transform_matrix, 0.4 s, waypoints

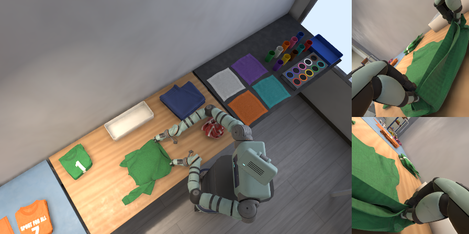R 611 -272 834, 38 9 -92, 89 22 39, 0, tips 13 35 105, 18 41 105, 3 38 106. L 479 -104 836, 39 4 -92, -92 -9 -39, 0, tips 11 -36 105, 18 -41 105, 4 -41 104. Base. Camera 543 304 2662, -4 -39 -92, -100 -2 5
right matrix: -0.243 0.894 0.376 0.611 0.970 0.225 0.093 -0.272 -0.002 0.388 -0.922 0.834; gripper: 0.000; thumb: 0.013 0.035 0.105; index: 0.018 0.041 0.105; middle: 0.003 0.038 0.106
left matrix: 0.098 -0.917 0.387 0.479 -0.995 -0.090 0.037 -0.104 0.001 -0.389 -0.921 0.836; gripper: 0.000; thumb: 0.011 -0.036 0.105; index: 0.018 -0.041 0.105; middle: 0.004 -0.041 0.104
base: 0.000 0.000 0.000

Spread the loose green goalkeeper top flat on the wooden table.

right matrix: -0.244 0.893 0.378 0.610 0.970 0.225 0.093 -0.272 -0.002 0.389 -0.921 0.826; thumb: 0.018 0.072 0.081; index: 0.015 0.017 0.091; middle: 0.005 0.026 0.098
left matrix: 0.094 -0.916 0.389 0.479 -0.996 -0.088 0.033 -0.104 0.004 -0.391 -0.921 0.827; thumb: 0.018 -0.072 0.082; index: 0.014 -0.017 0.091; middle: 0.004 -0.030 0.098
